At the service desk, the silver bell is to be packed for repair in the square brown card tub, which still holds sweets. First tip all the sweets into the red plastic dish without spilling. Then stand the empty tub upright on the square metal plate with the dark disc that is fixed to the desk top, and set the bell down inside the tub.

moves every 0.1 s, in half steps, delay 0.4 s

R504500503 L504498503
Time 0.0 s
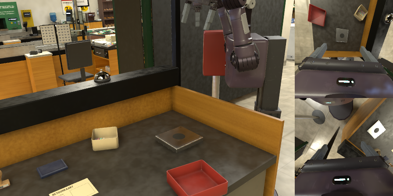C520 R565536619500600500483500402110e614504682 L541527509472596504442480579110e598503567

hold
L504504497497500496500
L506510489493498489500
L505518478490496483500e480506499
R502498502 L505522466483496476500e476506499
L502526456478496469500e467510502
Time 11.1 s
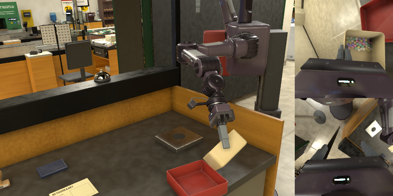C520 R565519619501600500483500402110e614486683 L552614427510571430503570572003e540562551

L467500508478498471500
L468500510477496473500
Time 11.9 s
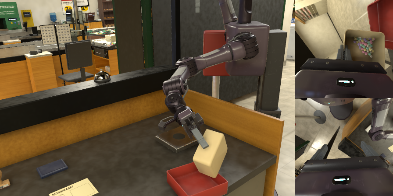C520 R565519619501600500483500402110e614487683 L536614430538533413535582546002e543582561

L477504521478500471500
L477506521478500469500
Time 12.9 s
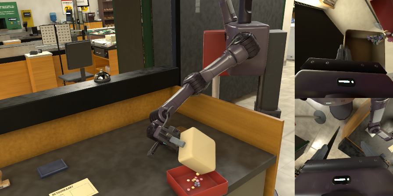C520 R565519619501600500483500402110e614487683 L521618441540473413577562516002e552600552

hold
hold
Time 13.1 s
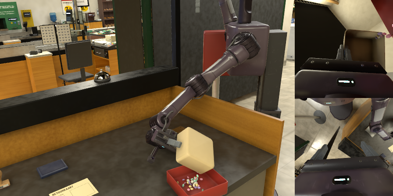C520 R565519619501600500483500402110e614487683 L519619442538465414581557513002e554601549

hold
hold
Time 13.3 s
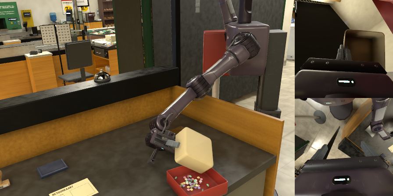C520 R565519619501600500483500402110e614487683 L518619443537462415583555511002e554601547

hold
hold
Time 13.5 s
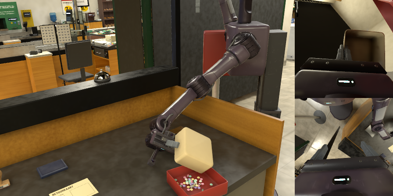C520 R565519619501600500483500402110e614487683 L518619442537462415583555511002e554601547

L505496505504502503500
L509494505507504507500
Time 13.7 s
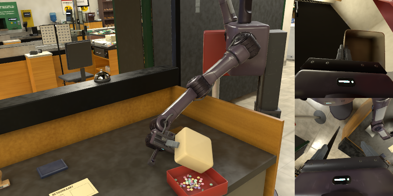C520 R565519619501600500483500402110e614487683 L518619443537462415583555511002e554601547

L513490508515506512500
L517488512520508517500
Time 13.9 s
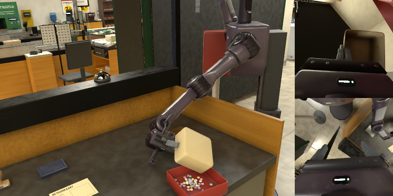C520 R565519619501600500483500402110e614487683 L518619442537462415583555511002e554601547

L518486517523510521500
L518488515527512524500
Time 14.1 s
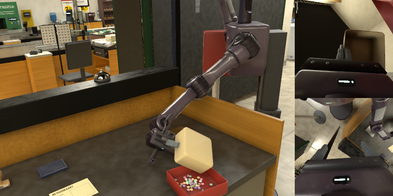C520 R565519619501600500483500402110e614487683 L519619443536465414582556512002e554602551

L518488515529512524500
L516490516527512522500
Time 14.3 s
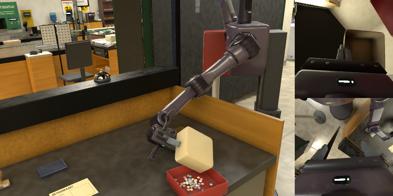C520 R565519619501600500483500402110e614487683 L520618444535474410579560514002e554602559

L514492518527512522500
L513492520529510522500
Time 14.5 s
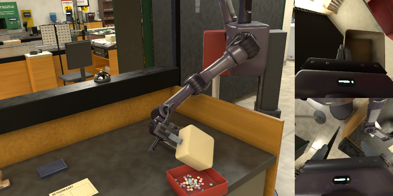C520 R565519619501600500483500402110e614487683 L522617445533486407574566516002e554602567

L513492522530510520500
L511494524530512520500
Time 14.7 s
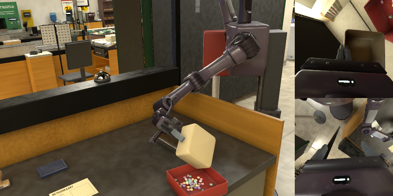C520 R565519619501600500483500402110e614487683 L523616447529499404569570520002e554601573

L511496524530512520500
L509496525530512520500
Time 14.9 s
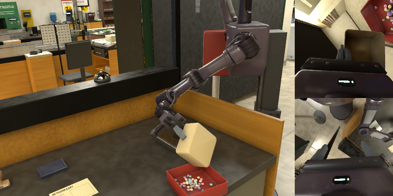C520 R565519619501600500483500402110e614487683 L525615449525512404564573526002e553598579

L508496527530512518500
L506498529532512518500
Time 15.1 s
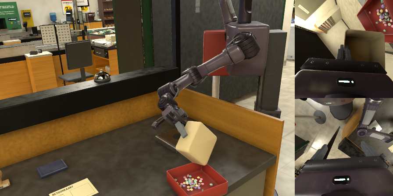C520 R565519619501600500483500402110e614487683 L526615451519525405559574531002e552595583

L504500531532512516500
L503500535532514516500
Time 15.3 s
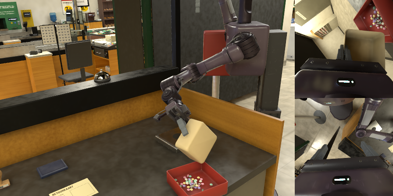C520 R565519619501600500483500402110e614487683 L526615454512536408555575537002e551592586

L503502537532514516500e484450502
L503502537532514514500e482448498
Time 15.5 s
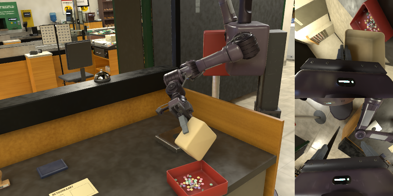C520 R565519619501600500483500402110e614487683 L527615457505548412552574543002e550587588

L501504538533514512500e482450487
L499506540533514512500e482450483
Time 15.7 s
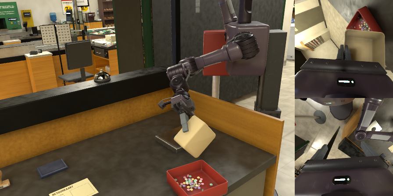C520 R565519619501600500483500402110e613487683 L527615460497558419550571549002e549583589

L496508544533514510500e483452478
L496508548535516509500
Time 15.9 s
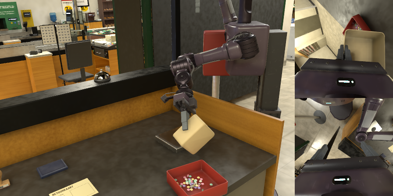C520 R565519619501600500483500402110e614487683 L527616464489567427549568555002e547577588

L493510550535516509500
L493512552533516508500e488444466
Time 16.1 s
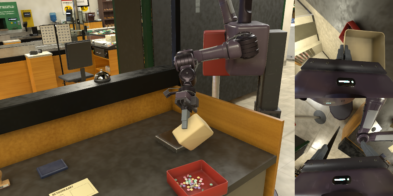C520 R565519619501600500483500402110e614487682 L526616469482575436549563560002e545572587

Re498500498 L491516553533518507500e490424466
L489516555534518505500e495414461
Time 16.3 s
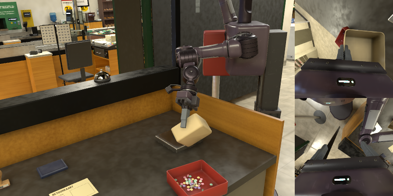C520 R565519619501600500483500402110e614487682 L525618474476582447550557565002e543566584

L488518557534518503500e500416456
L488520561534520503500e504426452
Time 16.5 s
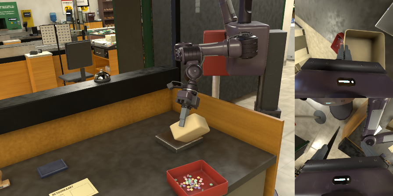C520 R565519619501600500483500402110e613487683 L524619479470586460552550569002e542561580

L486520561532520502500e509432449
L486518561532520500500e512440443
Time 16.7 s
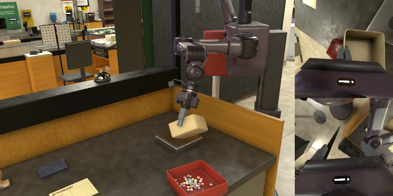C520 R565519619501600500483500401110e614487682 L523621485466590473556542571002e541551576

L488518561532518500500e515448435
L490518559532518502500e518456430
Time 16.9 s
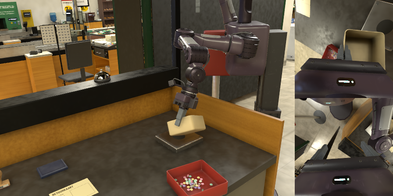C520 R565519619500600500483500402110e614486682 L521624492464592487561534571002e542543571

L490518559534520503500e520464426
L488518559534520503500e523472420
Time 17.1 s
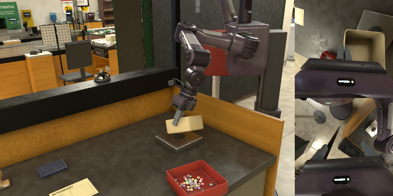C520 R565519619501600500483500402110e614486682 L519626498463593502567525570002e543536565

L488528557532518502500e521488418
L491540555530518502500e519506418
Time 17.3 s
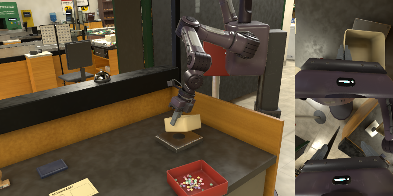C520 R565519619501600500483500402110e614486682 L517629504463592516571517568002e545530558

L494550542522512503500e514522429
L497552524512506502500e502536452
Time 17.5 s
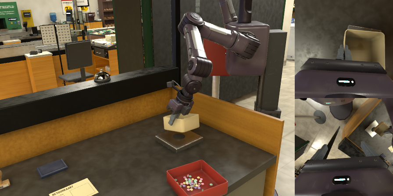C520 R565519619501600500483500402110e614487682 L516631511464588530576509564002e547527549

L501544510504504501500
L503532504
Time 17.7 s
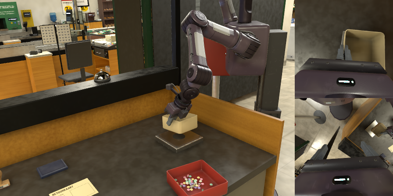C520 R565519619501600500483500402110e614486682 L514636517466584543581503559002e550527540

L504518503
L502508502500500500528
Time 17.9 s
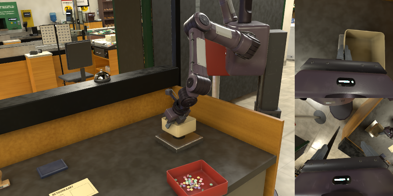C520 R565519619501600500483500402110e614486683 L514642519466581548582500557002e550531535

L502502500
L504500501
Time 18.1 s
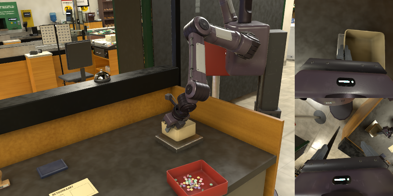C520 R565519619501600500483500402110e614486683 L514646520467581549583500556002e549534534

hold
hold
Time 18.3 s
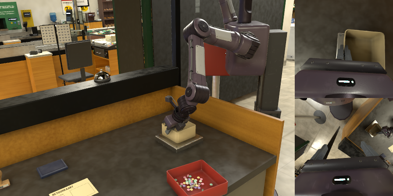C520 R565519619501600500483500402110e614486683 L513647520467581549583500556002e549535533

hold
hold
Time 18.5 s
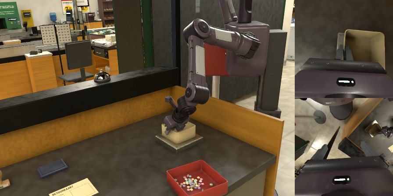C520 R565519619501600500483500402110e614486683 L513647520467581549583500556022e549535533

hold
L504486501
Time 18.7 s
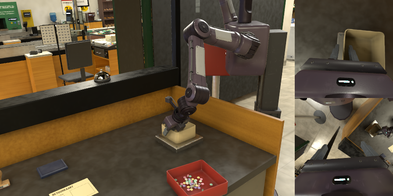C520 R565519619501600500483500402110e614486683 L514647520467581549583500556030e549535533

L504468499500500500503
L507442495
L507420495500498500513e528438500
L496408503500496500500e535426507
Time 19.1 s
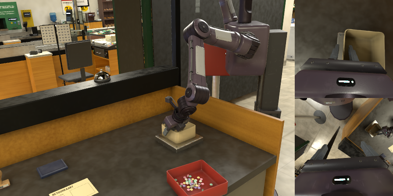C520 R565519619501600500483500402110e614486683 L514647520467581549583500556030e549535533

L480404515500492500527e529434526
L464408525500488500500e523442541
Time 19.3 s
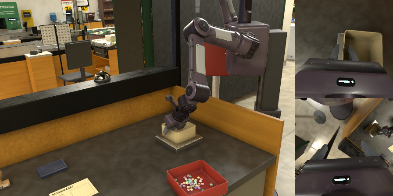C520 R565519619501600500483500402110e614486683 L514643519467581549583500556030e550531535

L453414534500486502516
L448416539502486502500
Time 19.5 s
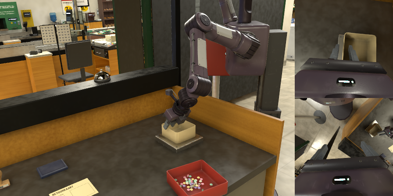C520 R564519619501600500483500402110e614486683 L514633519466581548582500557032e554522535

L448416539502486500513
L448416539500486500500
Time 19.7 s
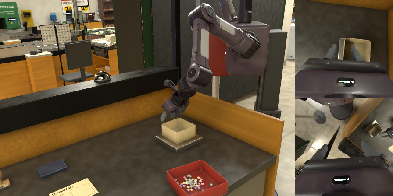C520 R565519619500600500483500402110e614487683 L511623520465581547580500560057e557515540

L446418539500484502510
L442422543502484502500e524472533
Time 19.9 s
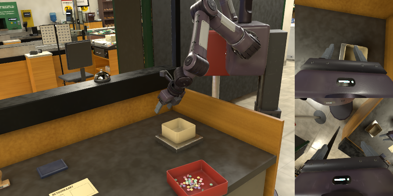C520 R565519619501600500483500402110e614487683 L505614524461581545576501565070e560510546

L437428546502484502508e520480529
L433434549500484502500e510490534
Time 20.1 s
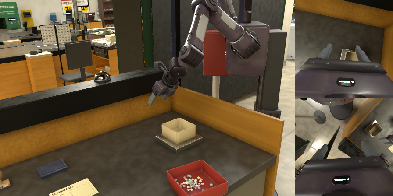C520 R564519619501600500483500402110e614487683 L499605528459580543573500569083e562505551

L431442551500484500505e494504544
L426448553500484502500e481516550
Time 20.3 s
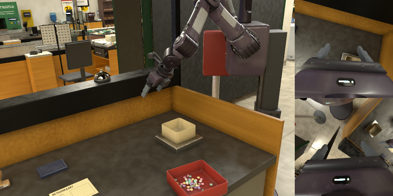C520 R565519619501600500483500402110e614486682 L493596533456580541568500573093e565502555

L424454556502484502503e475522549
L424460558502484502500e470532546
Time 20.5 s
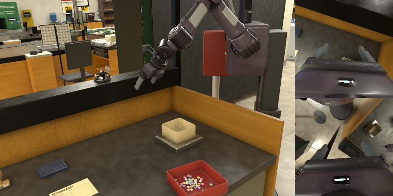C520 R565519619501600500483500402110e614487682 L485589537453580538564500577101e567500559

L424466558500482502500e468540544
L424472558500482502500e465544536
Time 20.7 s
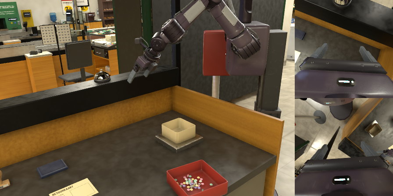C520 R565519619501600500483500402110e614487682 L477583543451580535559500581106e565502565

L424474556502484502500e465544520
L433480551502486502500e466542510
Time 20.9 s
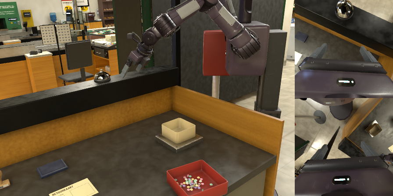C520 R564519619501600500483500402110e614486682 L468578549449580533554500584109e562505570

L444486543500488502500e471538502
L464490529500492502500e478528497
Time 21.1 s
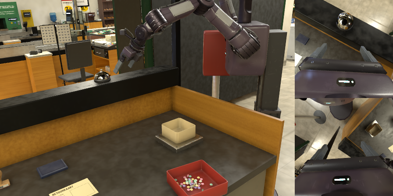C520 R565519619501600500483500402110e614487682 L459575555447580529548500588109e559509574

L481492518e484522496
L493494507500498502500
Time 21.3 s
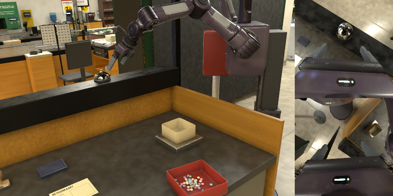C520 R565519619500600500483500402110e614487682 L451572561445579526543500590109e556513576

hold
hold
